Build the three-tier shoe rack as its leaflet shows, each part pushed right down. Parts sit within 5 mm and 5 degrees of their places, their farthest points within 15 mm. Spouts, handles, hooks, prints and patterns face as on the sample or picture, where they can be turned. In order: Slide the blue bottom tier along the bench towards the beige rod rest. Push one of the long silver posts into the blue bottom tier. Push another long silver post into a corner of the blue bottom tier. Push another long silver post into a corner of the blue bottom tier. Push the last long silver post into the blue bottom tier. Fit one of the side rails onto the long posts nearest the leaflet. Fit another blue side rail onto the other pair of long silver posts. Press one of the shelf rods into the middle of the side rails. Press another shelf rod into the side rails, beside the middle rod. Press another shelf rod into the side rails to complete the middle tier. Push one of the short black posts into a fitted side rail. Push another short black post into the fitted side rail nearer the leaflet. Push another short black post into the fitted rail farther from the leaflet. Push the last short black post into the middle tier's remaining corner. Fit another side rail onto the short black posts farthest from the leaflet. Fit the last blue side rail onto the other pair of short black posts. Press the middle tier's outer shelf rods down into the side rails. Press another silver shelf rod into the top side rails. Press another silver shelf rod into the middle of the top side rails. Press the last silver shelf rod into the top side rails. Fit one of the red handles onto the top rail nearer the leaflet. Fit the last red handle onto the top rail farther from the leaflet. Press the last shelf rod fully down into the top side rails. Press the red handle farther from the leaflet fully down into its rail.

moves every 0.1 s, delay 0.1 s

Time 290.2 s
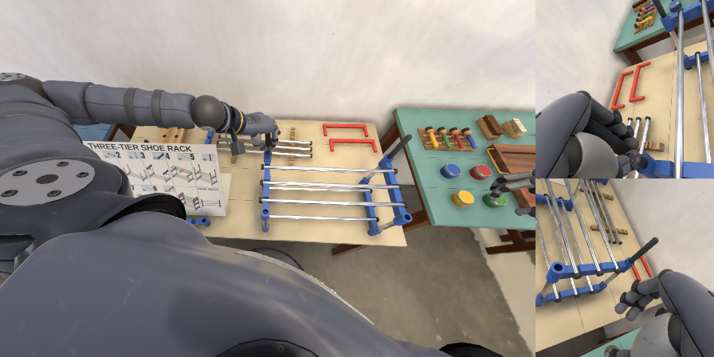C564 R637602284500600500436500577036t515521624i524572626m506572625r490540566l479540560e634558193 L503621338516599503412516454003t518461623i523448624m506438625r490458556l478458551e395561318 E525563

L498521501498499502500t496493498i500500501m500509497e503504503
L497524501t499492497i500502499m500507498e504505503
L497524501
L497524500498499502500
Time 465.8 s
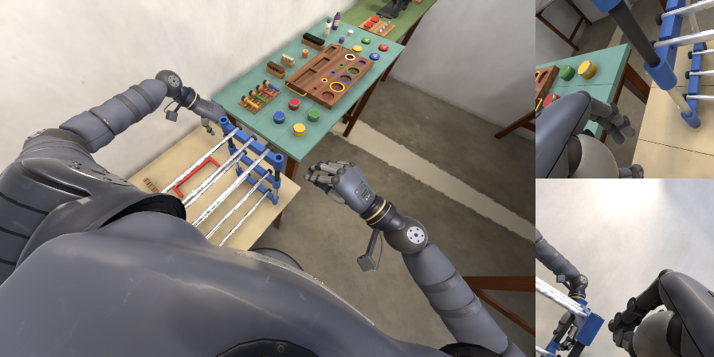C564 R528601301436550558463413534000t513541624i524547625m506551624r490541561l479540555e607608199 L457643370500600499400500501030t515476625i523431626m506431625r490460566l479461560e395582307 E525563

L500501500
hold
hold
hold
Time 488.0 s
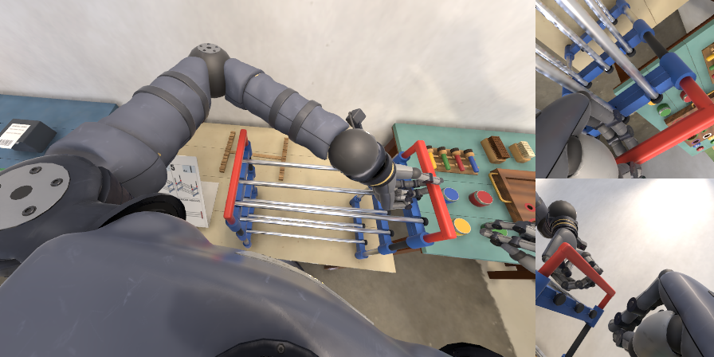C564 R616600268449550570470413541000t513541624i524547625m506551624r490541561l479540555e604592164 L584590290600502490502400504011t514474625i523448623m505447622r490457556l478458551e475562340 E525563

Lm500517490
hold
Lt507451474i496521489
Lt505460483i497516492m499513493
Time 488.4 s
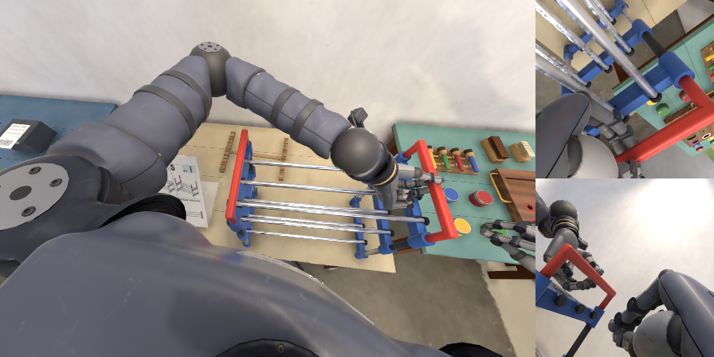C564 R616600268449550570470413541000t513541624i524547625m506551624r490541561l479540555e604592164 L585590290600502490502400503011t514473625i523447624m506446622r490457556l478458551e476561340 E525563

Lt502486497i499506498m500505498
Lt501501500i500499500m502500500
Lt501501500i500498500m504498500
Lt500502499i500497500m501497500
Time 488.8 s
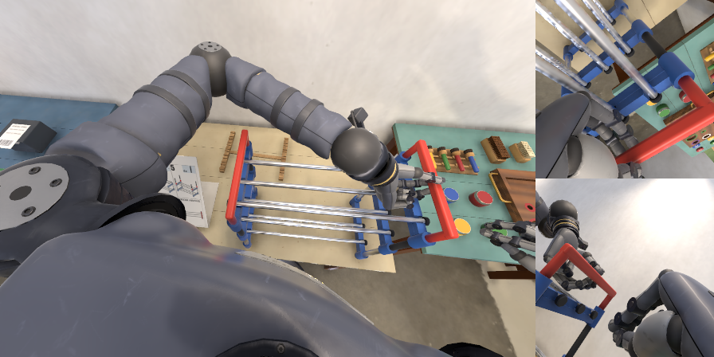C564 R616600268449550570470414541000t513541624i524547625m506551624r490541561l479540555e604592164 L585590290600502490502400503015t514475625i523445624m505445623r490457556l478458551e476561340 E525563

Lt500503499i500496500m500496500
Lt500504499i500489500m500489501r500502504l501502502
Lt501501500i501490501m501490502r500501503l500501503
Lt501498500m501494502r500502507l501502505
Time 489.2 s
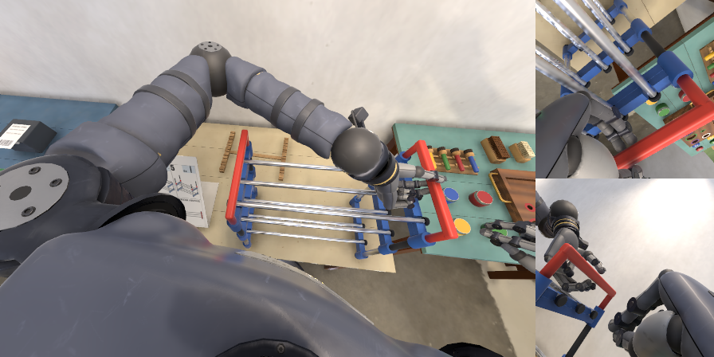C564 R616600268449550570470413541000t513541624i524547625m506551624r490541561l479540555e604592164 L585590290600502490502400503023t514478624i523440624m506439623r490458556l478458551e476561340 E525563

Lt501497500r500501504l500501503
Lt500497500
Lm500499500r500500502l500500502
L499500500i500499500
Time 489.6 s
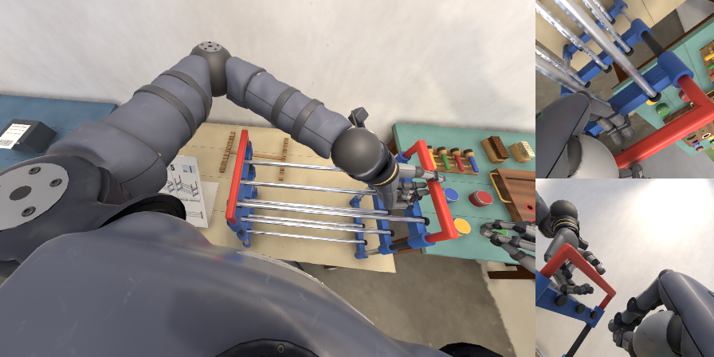C564 R616600268449550570470413541000t513541624i524547625m506551624r490541561l479540555e604592164 L585590290600502490502400503028t515475624i524433625m506433625r490460562l478460556e476561340 E525563

L493499501t500499500r500500502
L486497501r500500502l500500502
L483495501r500500502e486500503
L482493502e485498503
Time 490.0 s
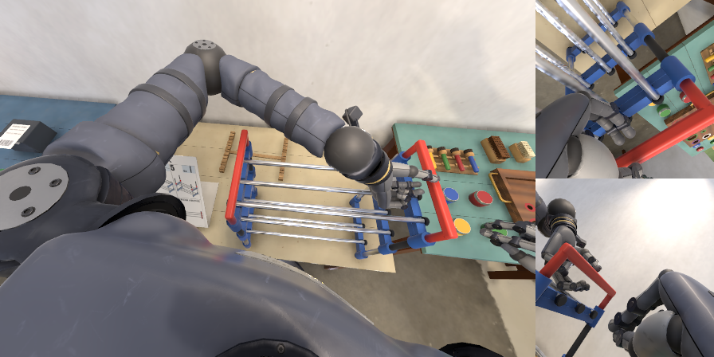C564 R616600268449550570470413541000t513541624i524547625m506551624r490541561l479540555e604592164 L581589290600502490502400503028t515474624i524432625m506432625r490460565l478460559e473561340 E525563

L482490502e484494504
L482487502e482491505
L483487501e484491504
Ri500502500 L485489501
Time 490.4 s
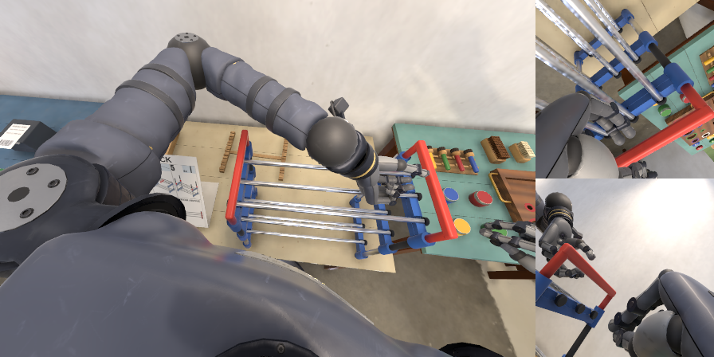C564 R616600268449550570470413541000t513541624i524547625m506551624r490541561l479540555e604592164 L573584291599502490502400503028t515474624i524432625m506432625r490460566l478460559e464558342 E525563

L491493501
hold
L500500500
Ri501502500
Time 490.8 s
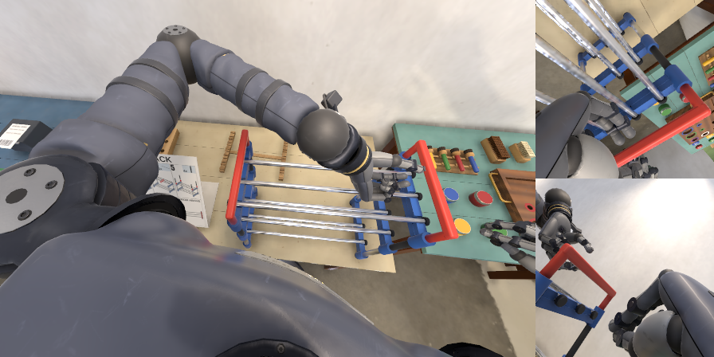C564 R616600268449550570470413541000t513541624i523547625m506551624r490541561l479540555e604592164 L570582292599502490502400503028t515474624i524432625m506432625r490460566l478460559e462556343 E525563

hold
hold
L499501500
hold
hold
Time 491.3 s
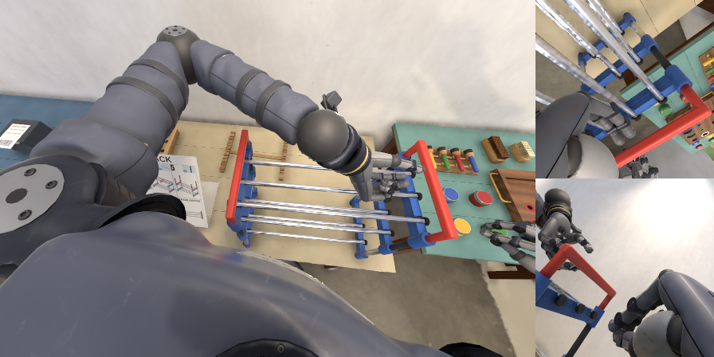C564 R616600268449550570470413541000t513541624i524547625m506551624r490541561l479540555e604592164 L570582292599502490502400503028t515474624i524432625m506432625r490460566l478460559e462556343 E525563

hold
L497492501498498501500t500509500i500491500m500491500
L492485504495496502500
L484485510490490503500
L476489516486484505500
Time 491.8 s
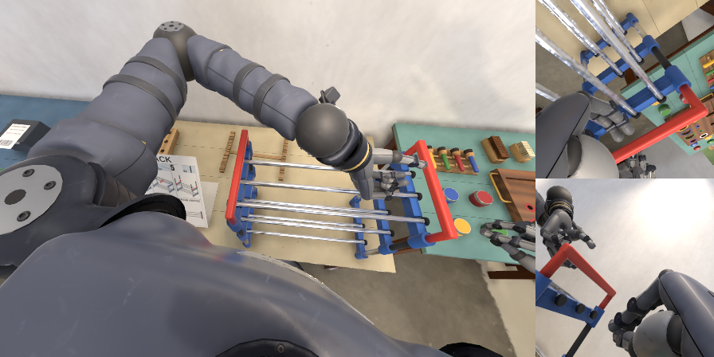C564 R616600268449550570470413541000t513541624i524547625m506551624r490541561l479540555e604592164 L569579292600503493504400507040t515480624i524425625m507425625r490460566l478460559e461554343 E525563

L472491519483482506500
L472492519482481506500
L472492519482481506500
L472491519482481506500
